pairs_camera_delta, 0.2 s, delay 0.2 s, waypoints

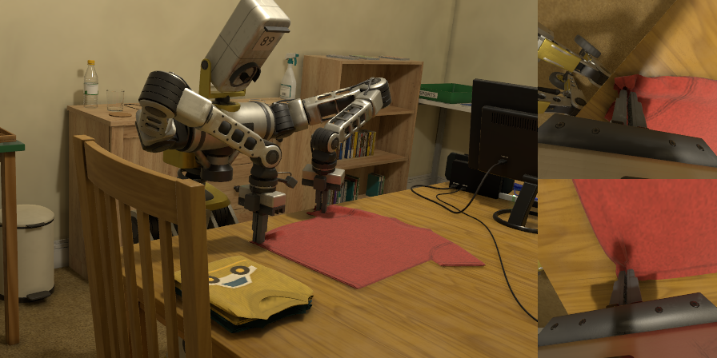R -25 142 1577, -8 96 25, 75 22 -62, 2. L 150 82 1854, -1 90 44, 94 16 -30, 5. Base. Camera 1302, 8 -96 -25

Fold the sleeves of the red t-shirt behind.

R: position x=+2 y=+3 z=-1 rotation rx=+0.1 ry=-0.9 rz=+0.1 grip=+3 | L: position x=+2 y=+2 z=+0 rotation rx=+0.3 ry=-0.1 rz=-0.2 grip=+2 | base forward=+0 left=+0 turn_left=+0.0
